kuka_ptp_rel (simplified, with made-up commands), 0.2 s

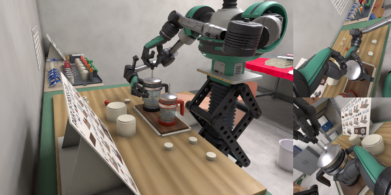R joints 23 39 -35 90 117 -65 -8, 391 -53 121, -60 73 -34, 77 64 0, 79, tips 15 -1 125, 24 95 127, 6 90 126, -10 43 56, -22 41 51. L joints 88 32 -81 123 61 -75 53, 383 -50 257, 0 0 -100, -77 64 0, 17, tips 16 -31 124, 23 -63 125, 5 -64 125, -9 -40 63, -21 -39 57. Torso joints 325. Base. Camera 799 831 466, -38 -85 -36, -92 40 1

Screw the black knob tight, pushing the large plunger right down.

R: PTP_REL {A1 -0.02, A2 0.01, A3 0.05, A4 -0.08, A5 0.07, A6 -0.07, A7 -0.08}
R: GRIP(63.4)
L: PTP_REL {A1 -1.97, A2 1.84, A3 2.13, A4 -5.01, A5 14.44, A6 8.12, A7 -30.19}
L: GRIP(2.3)
L: SET_thumb({thumb_x -0.3, thumb_y -0.5, thumb_z 0.4})
L: SET_index({index_x -0.4, index_y 1.4, index_z -0.4})
L: SET_middle({middle_x 0.1, middle_y 1.1, middle_z -0.4})
L: SET_ring({ring_x 0.0, ring_y 0.4, ring_z -1.3})
L: SET_little({little_x 0.8, little_y -1.1, little_z -1.4})
